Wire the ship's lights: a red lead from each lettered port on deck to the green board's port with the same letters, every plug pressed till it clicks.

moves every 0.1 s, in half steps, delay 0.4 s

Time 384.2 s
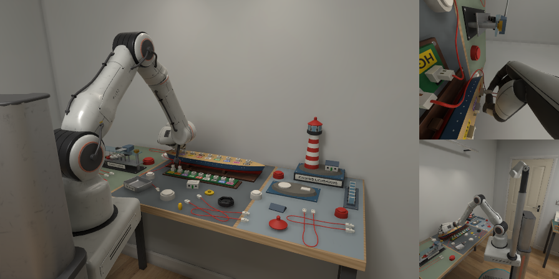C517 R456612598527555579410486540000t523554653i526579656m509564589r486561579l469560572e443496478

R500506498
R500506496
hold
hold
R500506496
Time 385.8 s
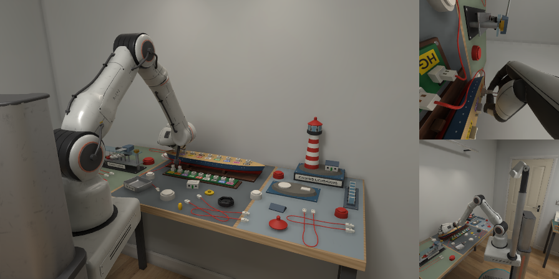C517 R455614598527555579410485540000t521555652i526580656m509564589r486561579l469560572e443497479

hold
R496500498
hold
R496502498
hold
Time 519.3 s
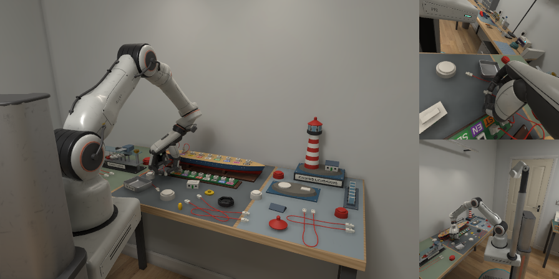C517 R448627542503599488404500471000t524552654i526581656m509564589r485561579l469560572e443504485

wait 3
R500478500502500500500
R502456502506500498500
R509434507510508495500
R517422515510520493500
R530414528510536493500
R537416539510550493500
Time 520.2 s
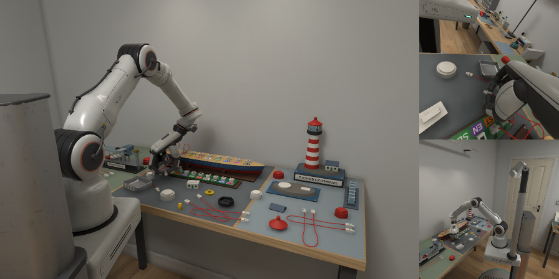C517 R448625542503599489404500471000t524552654i526581656m509564589r485561579l469560572e443504485

R544428545508560497500
R546442547504564500500
R548458544500562504500
R546468545501562508500
R545482543499562510500
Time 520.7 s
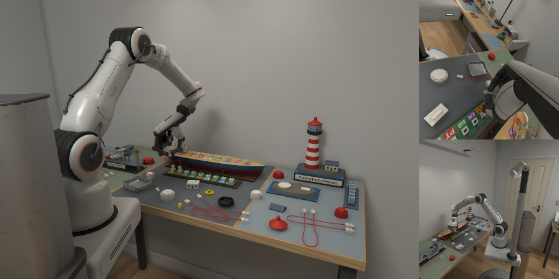C517 R455605549508600496400508497000t524552654i526581656m509564589r485561579l469560572e442492474

R546490545497560512500
R546504545495560516500
R548516544493560519500
R550536546494558521500
R550554544492554521500t502505498
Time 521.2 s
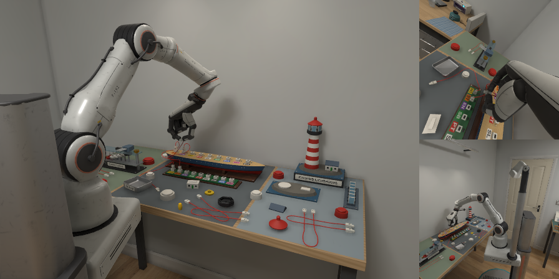C517 R467594561499600492416504554000t524552654i526581656m509564589r485561579l469560572e447492471

R539568535491542519500
R526572526495526512500
R513562515496512506500
R504546506
R500526500
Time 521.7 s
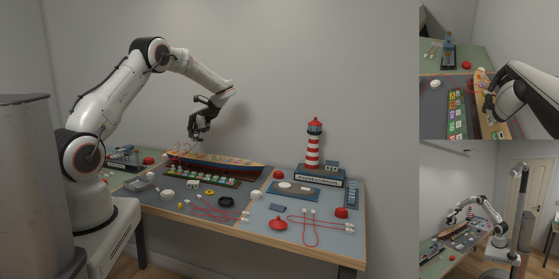C517 R480600574475596490457499590000t525552654i526581656m509564589r485561579l469560572e457502475

hold
hold
hold
hold
R496508498
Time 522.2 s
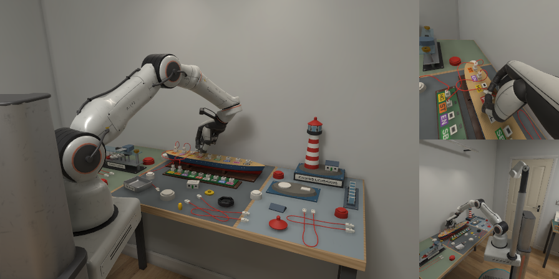C517 R483614578467594489469500595000t525552654i526581656m509564589r485561579l469560572e462512480

R494514500
R494514500
R498506500
R498504498
R498504498
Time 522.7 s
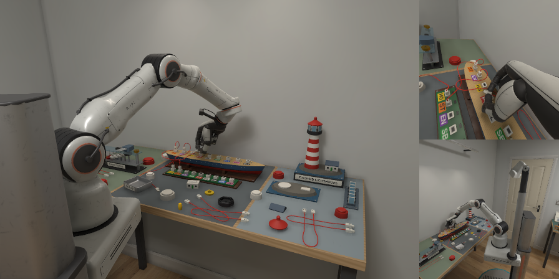C517 R483615578468594490468499595000t525552654i526581656m509564589r485561579l469560572e462512480

R498506498
R500508498498500502500
R500508498495500512500
R500508498490500525500
R500508498488500531500
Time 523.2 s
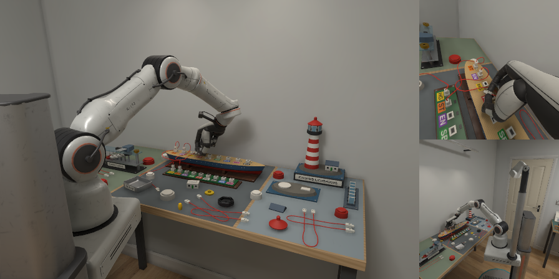C517 R483617579468594490469499595000t526552654i526580656m509564589r485561579l469560572e462513481

R500508498489500533500
R500508498489500533500
R500506496490500529500
R498506496493500519500
hold
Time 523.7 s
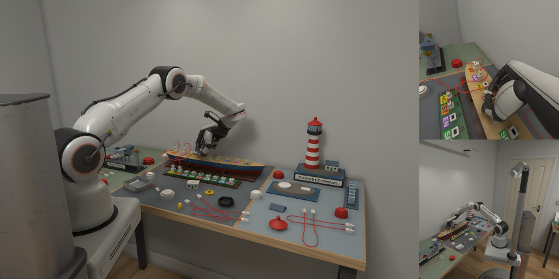C517 R482618579454588485469500595000t526552654i526580655m509564589r485561579l469560572e466523484

hold
Rt499507497i501494498m500499501r500500501
Rt500515493i502487494m500499502r500499502l501499502
Rt502523487i504479488
R498502496t502524487i504478487m500501500r500501500l501500500
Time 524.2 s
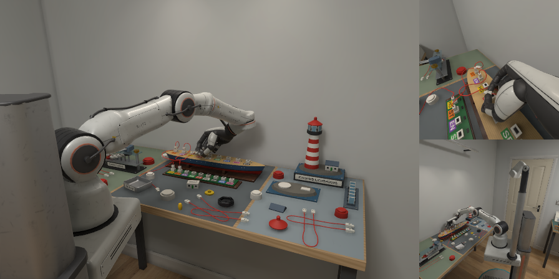C517 R482618579438576480469500595000t526552654i526580655m509564589r485561579l469560572e472540486

R498502496r500501498l500500499
Ri504478487m500500499
R496498496m500500499l500500499
R496494496
R498484496
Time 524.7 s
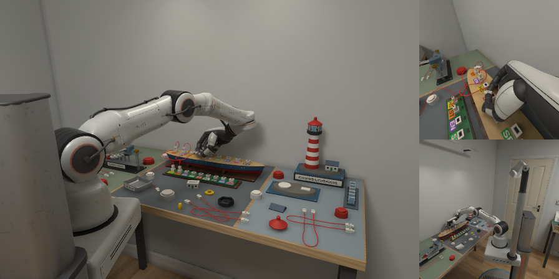C517 R482618578438576480469500595000t526553653i527580655m509564591r486560581l469559574e472541486

R498472498t503520490i504481490m500500499r500501499
R498460498t502516492i503485492m500501497r500502497l500501498
R496450496504498498500t501512495i502489495m500501497
R493432488514496497500t501510496i502490496m500500499r499501499
R491416483526492494500t501510495l501500501
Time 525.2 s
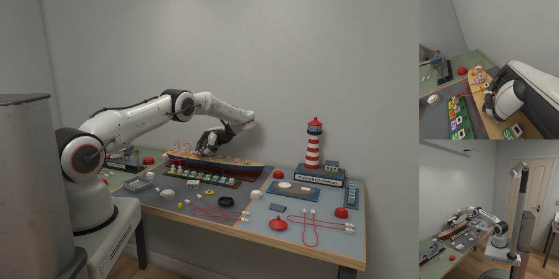C517 R481616578438576479469500595000t525553653i526580655m509564590r486561580l468559572e471539486

R490420475541490491500t501512494i502489494m500499502r500500501
R488430471551488486500t502515492i503485492r500499501l501499501
R487448467555488484500t502518491i503483490
R484462469555488480500t503520489i504480488
R486476471552492476500t504523487i505479487
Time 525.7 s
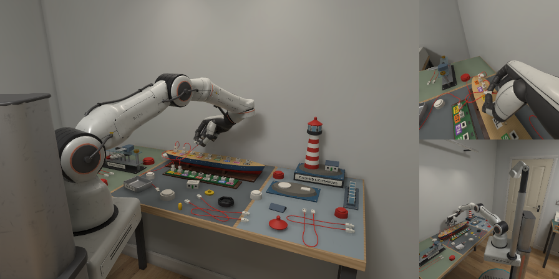C517 R481601577441579486465491593000t525553654i526580656m509565587r485562578l468560571e469524482

R486484471550496474500t504524486i505478486
R484492469546498470500
R484500471541498465500
R484506471539498461500
R482512471537500459500
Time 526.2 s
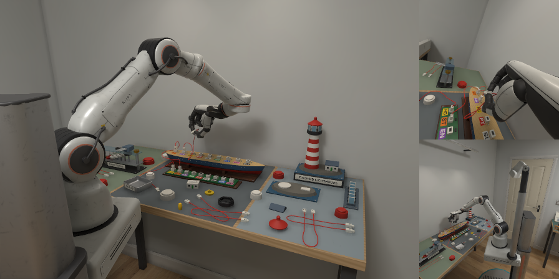C517 R478588571457587524452455575000t525553654i526580656m509564589r486561579l468559572e462499468

R482520471533500457500
R482528473529498454500
R482538473522498452500
R482546475520498450500
R484562475514496451500
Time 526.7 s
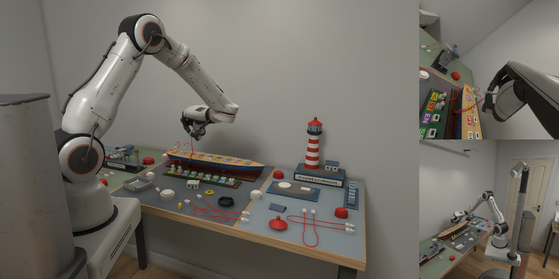C517 R476589565487580559434449555000t525553653i526580656m509564589r486561579l468559572e453486457

R484580475508494453500
R486586481502494468500
R491582487497496482500
R497566492494498494500
R498546496494498502500
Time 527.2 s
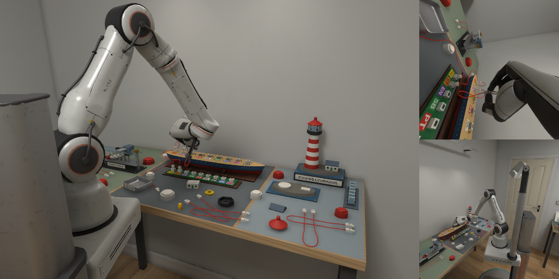C517 R473600559520564574415473545000t525553653i526580656m509564589r486561579l468559572e448482454

R498522498
R500506498t503524487i505477486
R500500496498500500500
hold
hold
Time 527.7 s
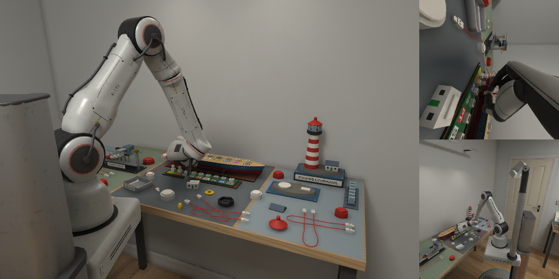C517 R471620557527562574410487543000t525553653i526580656m509564589r486561579l468559572e453489462

R500502500502504502500
R502506498506506506500
R502508496507504508500
R502510496507504508500
R502508498507506508500
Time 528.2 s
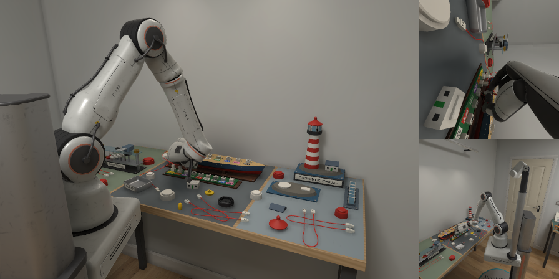C517 R471621556526563574410487543000t525553654i526580656m509564589r486561579l468559572e454489462

R500506498506504506500
R498506500
R498506502
R498504500
R498504496
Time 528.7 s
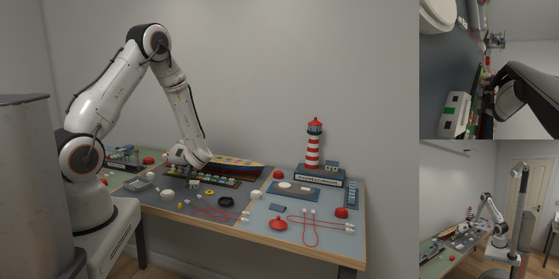C517 R472623556525560576414478546000t525553654i526580656m509564589r486561579l468559572e457493464

R498504498
R498504502
hold
R496504500
hold
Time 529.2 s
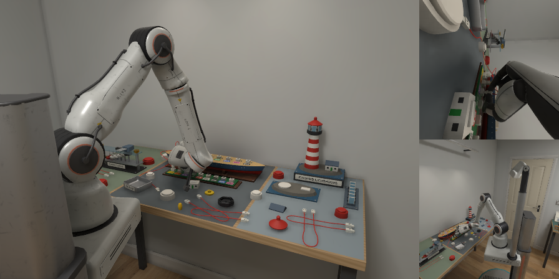C517 R472624556525559577414477546000t524553654i526580656m509564589r486561579l468559572e459494465

hold
R498502500
hold
R498504500
R498508500
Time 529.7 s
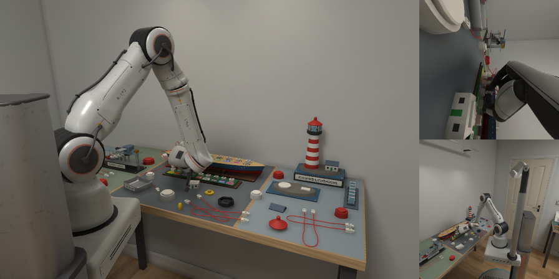C517 R472624556525559577414476546000t524553654i526580656m509564589r486561579l468559572e459494465

R498510500
R496512500500500500500
R496514500
R496516500
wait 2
R498508500500500498500
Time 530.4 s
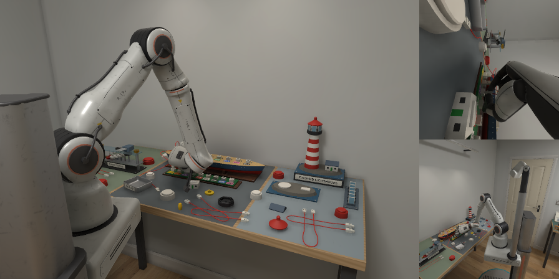C517 R472624556524559577414476546000t524553653i526580655m509564589r486561579l468559572e459495465

R500502498
hold
R498502500
R498500500502500500500
R496502500
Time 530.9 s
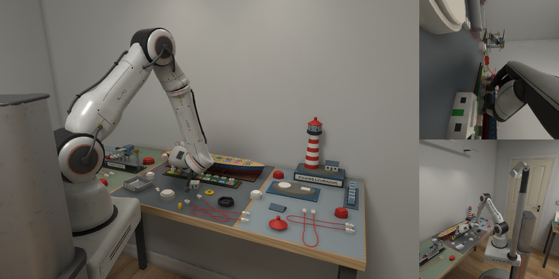C517 R472624556524559577415475545000t524554653i526580656m509564589r486561579l468559572e460495465

hold
hold
hold
R498504500
R498508500
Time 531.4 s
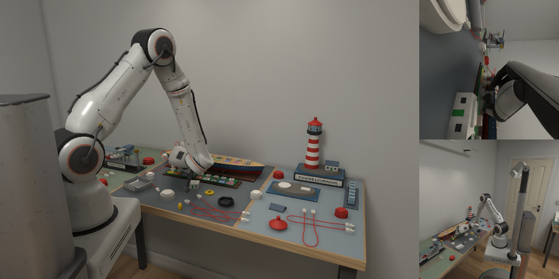C517 R472624556524559578415474545000t524553654i526580655m509564589r486561579l468559572e460495465

R498510500
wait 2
R498506500
R498502500
R498508500
R498514500502500500500
R498516500
R498518500
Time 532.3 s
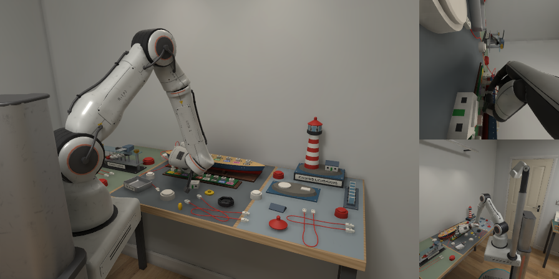C517 R472624556523558578415474545000t524554653i526580655m509564589r486561579l468559572e460496465

R498520500
R498522500
hold
hold
R498512500498500496500t504521489i504479488m500500502r500500501l501500501
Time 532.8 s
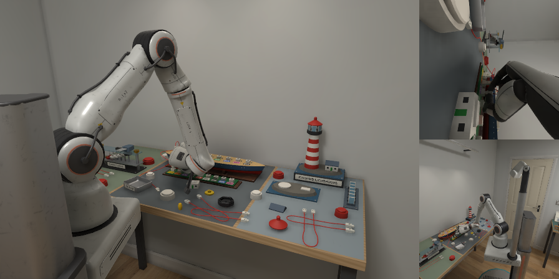C517 R472625556523558578415473545000t523554653i526580655m509564589r486561579l468559572e461496466

R498504500t503510495i502489494m500498507r500500505l501498505
R498502500t502498500i500501499m499501510r500499508l502497510
Rt501493501i499506501m499499513r500497507l501498506
Ri499507501r500498505
R496500498t500494501i499506502m500498506r500500503l500500502
